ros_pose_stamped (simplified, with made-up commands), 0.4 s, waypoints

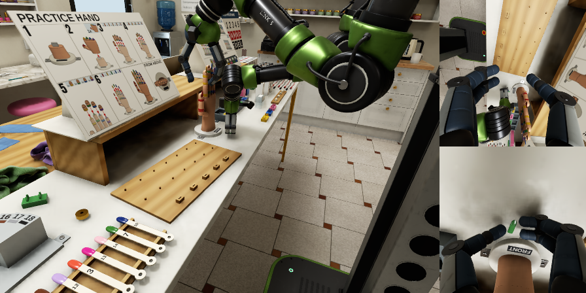R 495 -161 10, -1 -3 -100, -34 94 -3, 19, tips 0 -18 129, 12 18 130, -12 17 130. L 489 104 272, 0 0 -100, 100 8 0, 45, tips 0 32 146, 12 -30 146, -12 -30 146. Base. Camera 171 727 433, 34 -82 -46, -92 -40 4
right_pose: {position: {x: 0.4946, y: -0.1611, z: 0.0102}, orientation: {x: 0.171, y: -0.985, z: 0.016, w: 0.010}}
right_gripper: {position: 0.0189}
right_thumb: {thumb_x: 0.0000, thumb_y: -0.0185, thumb_z: 0.1290}
right_index: {index_x: 0.0115, index_y: 0.0175, index_z: 0.1303}
right_middle: {middle_x: -0.0115, middle_y: 0.0175, middle_z: 0.1303}
left_pose: {position: {x: 0.4886, y: 0.1039, z: 0.2719}, orientation: {x: 0.678, y: 0.735, z: 0.001, w: 0.001}}
left_gripper: {position: 0.0453}
left_thumb: {thumb_x: 0.0000, thumb_y: 0.0321, thumb_z: 0.1458}
left_index: {index_x: 0.0115, index_y: -0.0304, index_z: 0.1461}
left_middle: {middle_x: -0.0115, middle_y: -0.0301, middle_z: 0.1464}
base: {forward: 0.0000, left: 0.0000, turn_left: 0.000}

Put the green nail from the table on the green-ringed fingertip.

right_pose: {position: {x: 0.4945, y: -0.1612, z: -0.0014}, orientation: {x: 0.169, y: -0.985, z: 0.017, w: 0.017}}
right_gripper: {position: 0.0196}
right_thumb: {thumb_x: 0.0000, thumb_y: -0.0189, thumb_z: 0.1292}
right_index: {index_x: 0.0115, index_y: 0.0179, index_z: 0.1305}
right_middle: {middle_x: -0.0115, middle_y: 0.0179, middle_z: 0.1305}
left_pose: {position: {x: 0.4883, y: 0.1038, z: 0.2721}, orientation: {x: 0.678, y: 0.735, z: 0.001, w: 0.001}}
left_gripper: {position: 0.0449}
left_index: {index_x: 0.0115, index_y: -0.0310, index_z: 0.1459}
left_middle: {middle_x: -0.0115, middle_y: -0.0299, middle_z: 0.1463}
